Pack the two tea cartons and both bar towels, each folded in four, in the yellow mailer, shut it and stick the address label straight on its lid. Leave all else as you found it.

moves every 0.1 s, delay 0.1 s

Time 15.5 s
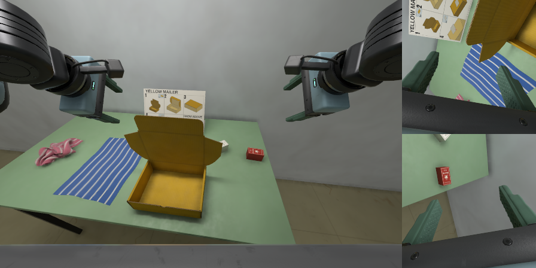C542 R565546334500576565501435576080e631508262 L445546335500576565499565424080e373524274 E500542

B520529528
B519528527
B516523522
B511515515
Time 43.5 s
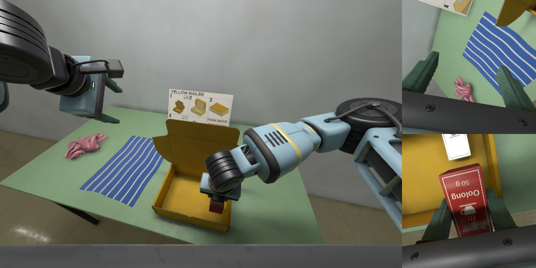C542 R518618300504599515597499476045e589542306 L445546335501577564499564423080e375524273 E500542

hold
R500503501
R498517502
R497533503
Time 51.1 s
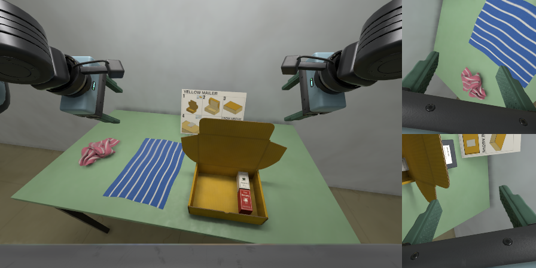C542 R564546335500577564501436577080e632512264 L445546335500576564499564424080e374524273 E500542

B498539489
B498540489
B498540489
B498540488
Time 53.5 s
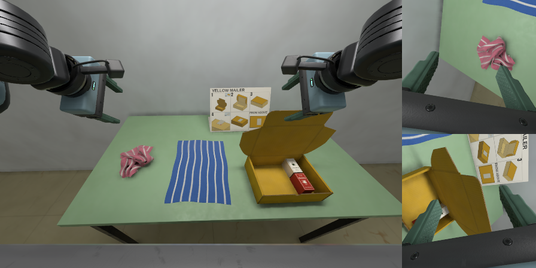C542 R564546335501576564501436576080e632512264 L445546335501576565499565424080e374524274 E500542

B500512497
B499509498
B499506498
B500504499
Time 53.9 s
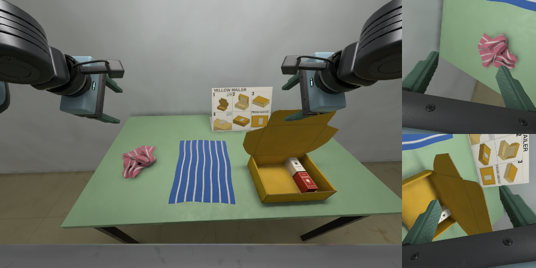C542 R564546335501577564501436577080e633512264 L445546335501576564499564424080e375524273 E500542

hold
hold
hold
hold
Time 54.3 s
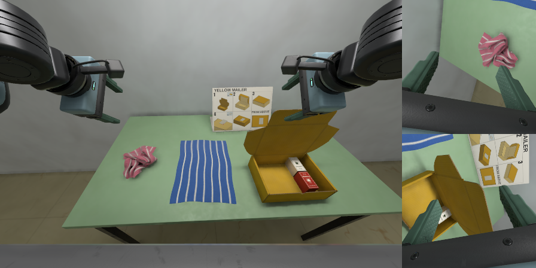C542 R564546335501577564501436577080e632512264 L445546335501576564499564424080e374524273 E500542

hold
hold
hold
R494527495494500500497 L506527495494500500470
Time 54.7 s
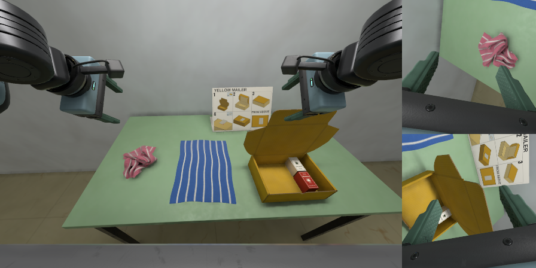C542 R564546335501577564501436577080e632512265 L445546335501576565499565424080e374524273 E500542

R488554489489500500500 L512553489489500500500
R486565488487500500500e494512519 L514564487487500500500
R486562487487500500500e491511520 L513562487487500500500
R486562486487500500497e489512522 L513561486487500500500
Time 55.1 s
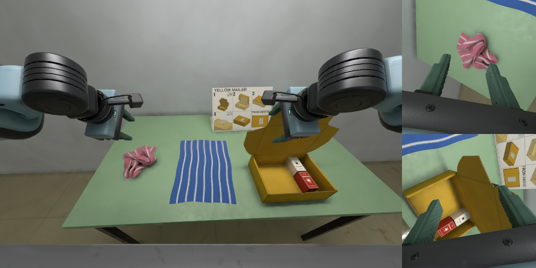C542 R560564331501584554501446584078e630515270 L449565332500584554499554416050e376530277 E500542

R486562486487500500500 L513561486487500500500
R486562486486500500497 L514561486486501500500e511521516
R486561487486500501500 L514561487486500500500e513522516
R487562487487500501497 L514561487487500500500e514525515
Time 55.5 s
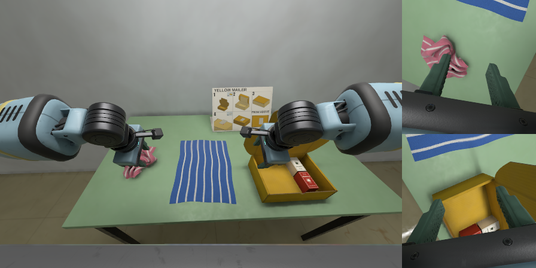C542 R554592325501593536501464593072e625522281 L455592326500593536499536407050e380539284 E500542

R487561486487500500500 L513560486487500500500e515527513
R486561485487500500497 L513561485487500500500e516529512
R486561486487500500500 L513561486487500500500e518530512
R486561486487500501497 L513560487487501500500
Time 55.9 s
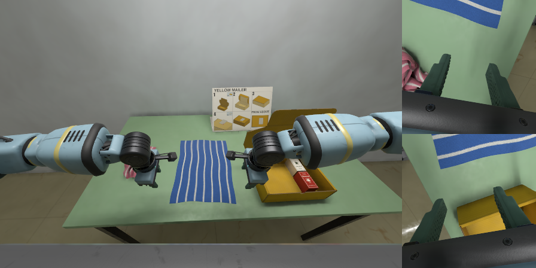C542 R548619319501599516501484599066e616534292 L461619320500599516499516401050e387551290 E500542

R487556487488500501500 L513555487488501499500
R493534492493500500497 L508534492493500499500
R498511497
R500500500500500500497
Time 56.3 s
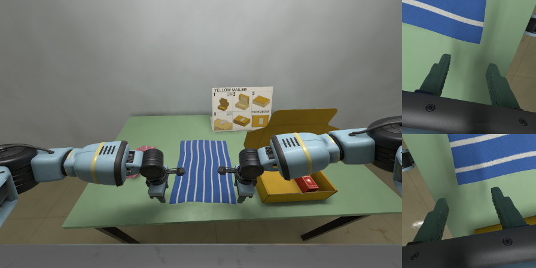C542 R543641313500600500502500600060e608548297 L466641314500600500499500400050e394563293 E500542

hold
R500500500500500500497
L500500500
R500499500500500500497
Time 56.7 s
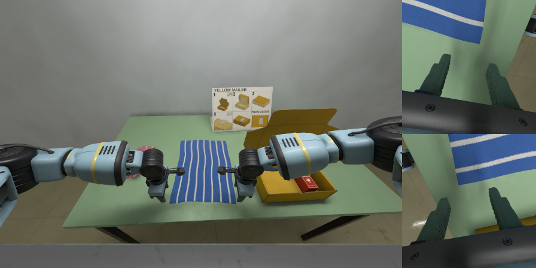C542 R543641314500600500502500600054e608548298 L466641315500600500499500400050e394563293 E500542

R497510499500502500500 L506510499500499500488
R492529497500505500497e488517506 L516528499500497500500
R491538496500506500500e485523506 L519536499
R495530498500504500497e490519503 L512529499500498501500
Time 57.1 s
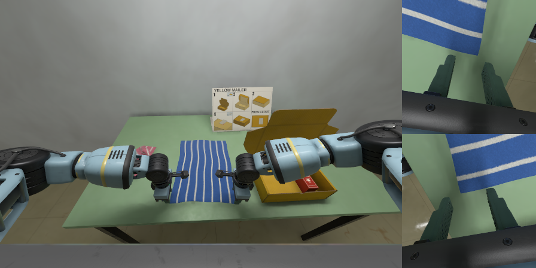C542 R541647313500600499505501600048e606552299 L469647315500600500501500400038e398567295 E500542

R498519500e494512501 L505519500
R499516499500500500497e496510500 L501516499
R499511500e498507500 L500511500
R500505500501500501497e500503500
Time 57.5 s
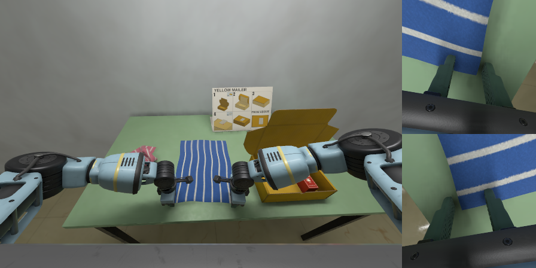C542 R540657313500600500509500600042e602559300 L472657315500600500503500400038e403573296 E500542

hold
hold
R501505499498500500500
hold
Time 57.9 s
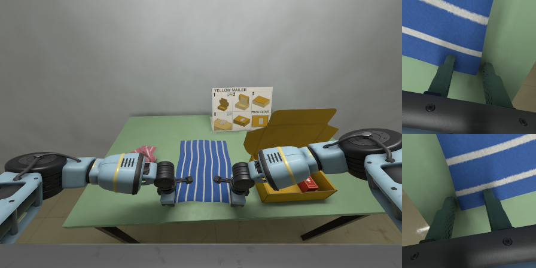C542 R540657313500600502509498600040e602558300 L472657315500600501503501400038e403573296 E500542

hold
R501505499498500500486 L499506499498500500488
R501504499498499500474 L499505499498500500475
L499504499
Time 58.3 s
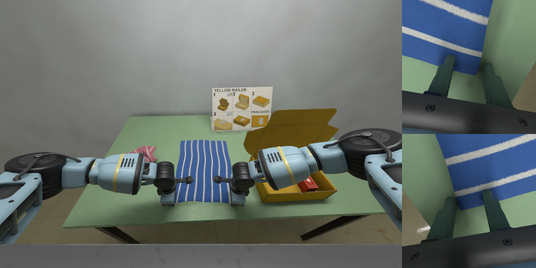C542 R540657313500600501509499600037e602558300 L472657315500600501503501400038e403573296 E500542

R501504498499499500490 L499504499498499500462
R501504497499500500493
R501504498498501500494 L499503499499500500500
L499503498499501500500
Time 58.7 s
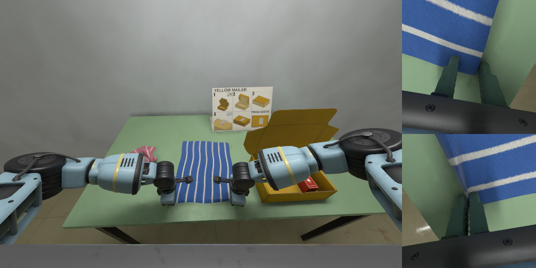C542 R540657313500600501508499600005e602558300 L472656315500600501504501400021e403573296 E500542

R501503499
L499503499499501500500
R501501499500501500500 L499501499
R501492499 L499491499
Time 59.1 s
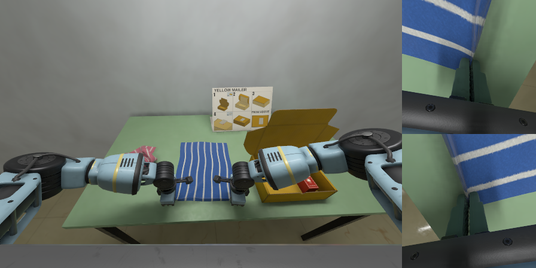C542 R540657312500600500509500600005e602558300 L472656314500600501502501400002e402573295 E500542

R501482499499500500495 L499482500
R501484500 L499484500
L499495499
hold
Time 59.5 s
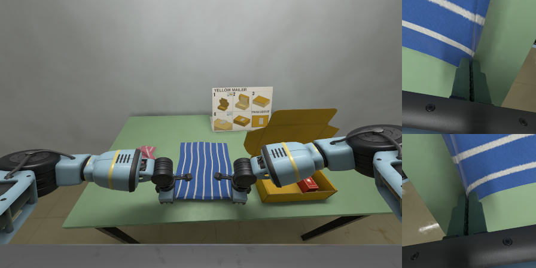C542 R540652312500600500509500600003e604555299 L472651314500600501502501400002e401570295 E500542

R500500500500500499500
hold
hold
hold
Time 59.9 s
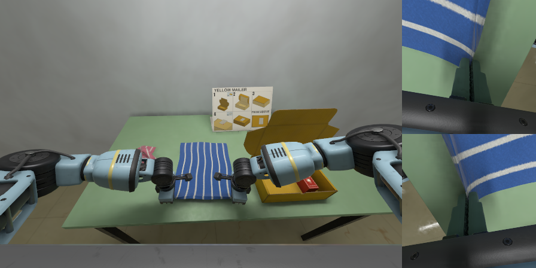C542 R540652312500600500509500600003e604555300 L472651314500600500502500400002e401570295 E500542

R498479499500499500500 L498479499e496485502
R495457499500498500500 L496457499499501500500
R493446500500498500500 L495447500
R493449497499498500500e503469499 L495450498499502501500
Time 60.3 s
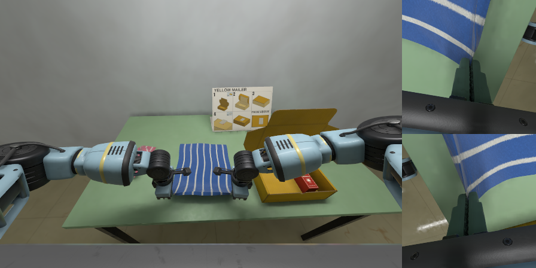C542 R538639312500600501507499600003e605549300 L471639314501600500501500400002e399564296 E500542

R493449499499498500500e502468498 L495449499500502501500
R493448500499498500500e502470497 L495449500500502500500
R493448499499498500500e501471495 L496449500
R494452498500498500500e501474495 L496454499499502500500
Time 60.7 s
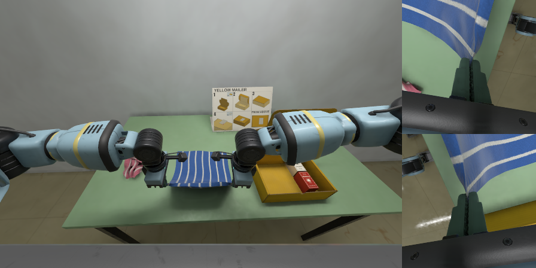C542 R536619312500600500505500600003e606536298 L469619314500600501499501400002e394552295 E500542

R496470499 L497470500
R499493499 L499492499
R500500501
hold
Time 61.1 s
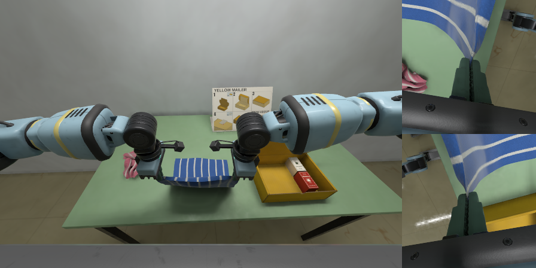C542 R534606311500600500503500600003e607529297 L468606313500600500497500400002e392546295 E500542

hold
hold
hold
L500502500
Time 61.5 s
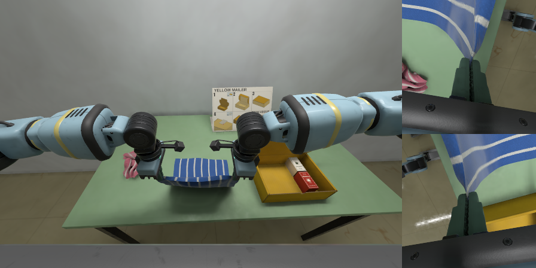C542 R534606312500600500503500600003e607528297 L468606313500600500497500400002e393546295 E500542

hold
hold
hold
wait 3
R500513520502500500500 L500513520503500500500
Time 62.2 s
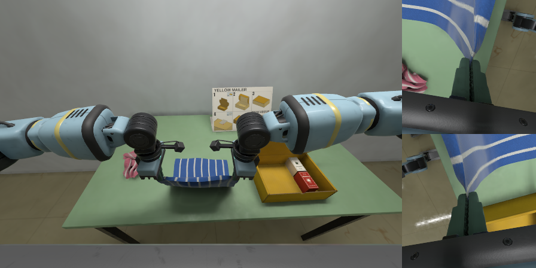C542 R534606312500600500503500600003e607529297 L468606313500600500497500400002e393546295 E500542

R499525539505500500500 L500525540506501500500
R499531547507501500500 L499531549507501500500e511512507
R500530548508501499500 L499530550508501500500e512511506
R500529545508500499500 L499530547508501500500e513513506
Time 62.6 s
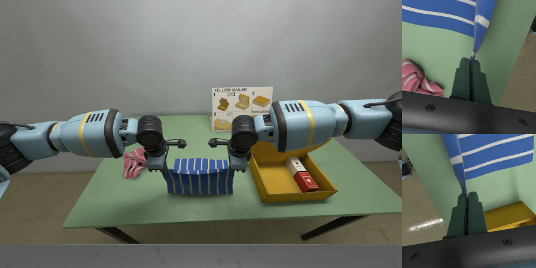C542 R534616327500600507504493600003e604534299 L468616330500600507496507400002e396550296 E500542

R499529543508500500500 L499530544508500500500e513515506
R500532539508500500500 L499532540508500499500e513517506
R501532535508500500500 L500533536507501499500e514517505
R501532531507500500500 L500533531507501500500
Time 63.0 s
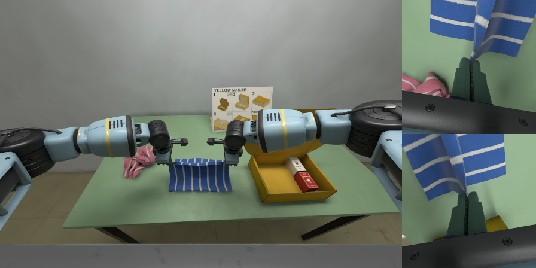C542 R534628343501599516504484599003e597542303 L468628346501599517496517401002e402556299 E500542

R501533527507500500500 L501533527507500500500
R501534525507500500500e485520504 L501534525507500500500
R501533525507500500500 L501534525507500500500
R501533526507500500500 L501534525507500500500
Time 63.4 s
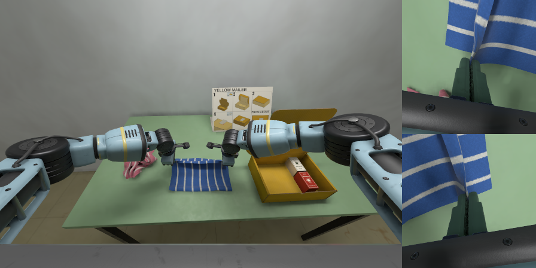C542 R534644357501596527504473596003e591552305 L468644360501596527496527404002e408564301 E500542

R501531523507500500523 L501532523507500499523
R501519514 L501520514505500499500
R500505505502500500500 L500506505503500500500
R500499501502500500500
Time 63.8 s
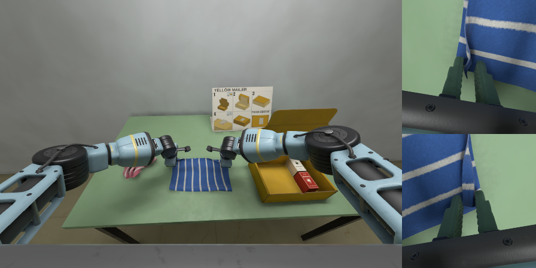C542 R535655364501594534504466594025e585561305 L468654368502594534496534406024e415572301 E500542

R500500499 L501502498
L501502499501500500500
R500495500 L500498498
R502478495 L497481493499500500500e489486500
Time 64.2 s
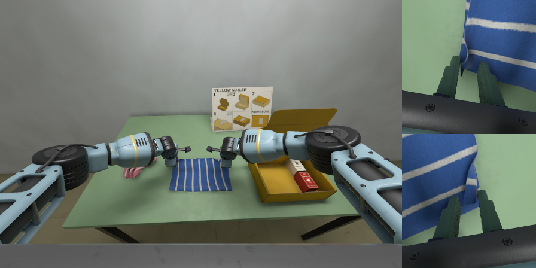C542 R535654364501594535504465594026e585561305 L469654368501593536496536407025e414572301 E500542

R504461487498500500540 L494462488497500500540e480475500
R507454475494500500540 L491453477494500500540e473471496
R509459462490500500540 L489459463491500500540e471475493
R509459457489500501535 L487459458489500500530
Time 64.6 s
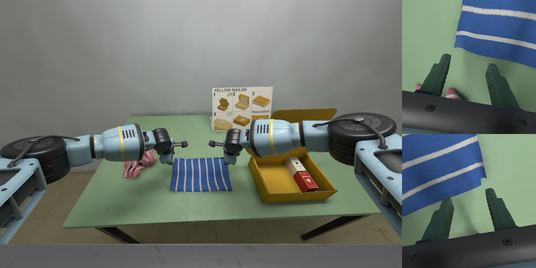C542 R537639356501595530504470595053e593551305 L465639360501595530496530405057e407563300 E500542

R510461453488500501500e527471488 L486460454488500500500
R511461451487500500500e525472487 L485460452487500501500
R510463454488500500500e522476486 L487462455488500501500
R506478471492500500500 L492477472492500500500
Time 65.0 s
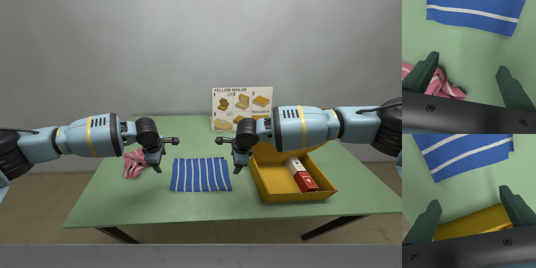C542 R541621336500599513504487599081e605538299 L459621340501599514495514401080e394553295 E500542

R502492490 L497492491
hold
L500500501
hold
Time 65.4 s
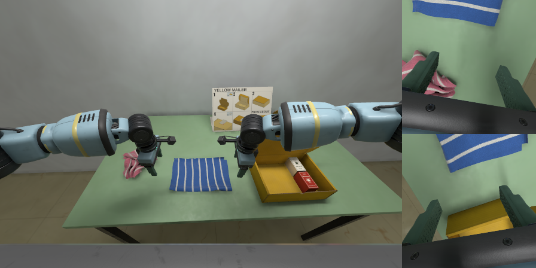C542 R542617331500600509504491600081e608535297 L458618335501600509495509400080e390550293 E500542

hold
L500499500
R500500500 L500499500
hold
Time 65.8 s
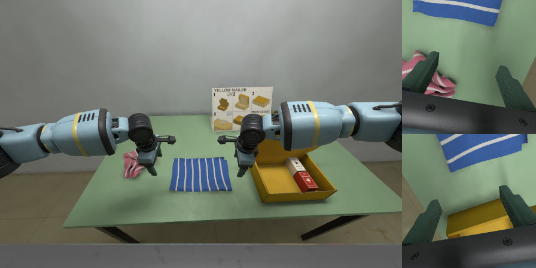C542 R542617332500600509504491600081e608535297 L458618336501600509496509400080e390550293 E500542

hold
R489507499500512501500 L512507511500511502500
R478514498501523503500 L524514522501522503500
R474518498501526504500 L529517526501527503500
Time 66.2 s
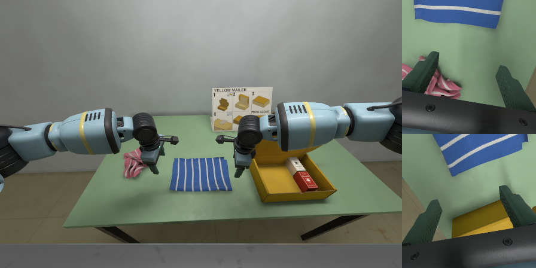C542 R539619332501600509516491598081e607536299 L462619339500600509484509402080e393551295 E500542

R474516499501527504500 L528516526501527503500
R474515498501527503500e477510511 L528516525501527503500
R474516498501526503500e476509510 L527516525502527503500
R474516498501527504500 L528517525502527503500
